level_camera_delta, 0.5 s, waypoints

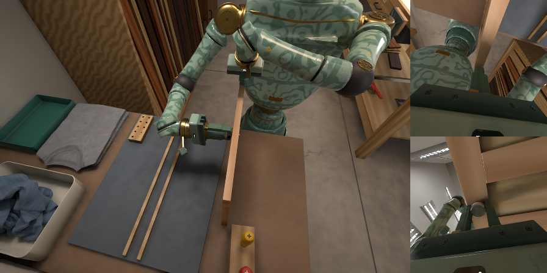R 56 545 417, 98 -4 -20, 4 100 -2, 30. L 121 498 618, 6 94 33, -98 0 19, 0. Base. Camera 1569, -3 80 60, 100 3 0

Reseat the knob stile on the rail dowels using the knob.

R501512500502500503470 L500506499500500500500 B500500500
